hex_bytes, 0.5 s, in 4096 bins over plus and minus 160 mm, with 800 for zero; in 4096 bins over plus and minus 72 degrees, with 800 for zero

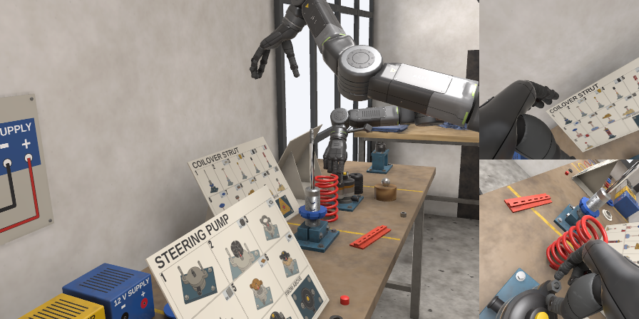R 336 457 1564, 0 100 0, -36 0 -93, 12, tips 15 27 124, 16 66 126, 7 44 74, -10 40 66, -21 39 59. L 103 65 1317, 0 100 0, 88 0 -47, 96, tips 15 12 123, 21 -106 124, 4 -106 125, -13 -107 122, -28 -104 102. Base. Camera 567, -1 23 97, 100 5 0

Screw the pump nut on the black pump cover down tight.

7F68058067FD802771F697FB8488008007B980A8008008008008008008008008007FD7FC803800800800000800800800800800800800800800800800800800800800800800800
